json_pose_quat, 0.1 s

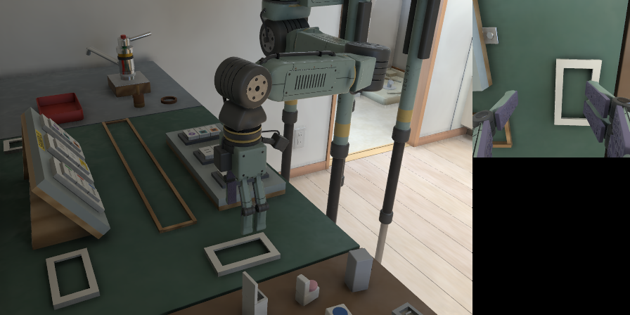R 587 470 68, -1 -2 -100, 2 100 -2, 83. Base. Camera 891 1087 540, -38 -80 -47, -90 43 0
{"arm": {"position": [0.587, 0.470, 0.068], "rotation": [0.004, -0.011, -1.000, 0.011], "gripper": 0.083}, "base": [0.000, 0.000, 0.000]}

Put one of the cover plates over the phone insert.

{"arm": {"position": [0.602, 0.503, 0.060], "rotation": [0.001, -0.011, -1.000, 0.002]}}
